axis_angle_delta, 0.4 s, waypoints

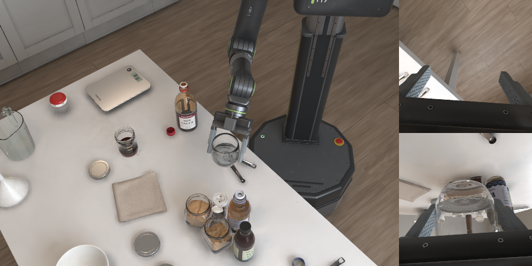R 515 -323 137, 68 -18 -71, 25 97 0, 87. L 641 235 195, 0 0 -100, 0 100 0, 110. Camera 1276 -253 1168, -62 -12 -77, -13 99 -5

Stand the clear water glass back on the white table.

right position: 5.2 13.1 -2.6; rotation: 0.02 -0.01 1.00 28.3; gripper: 7.7
left position: 0.0 0.1 0.0; rotation: -0.64 -0.77 -0.01 0.1
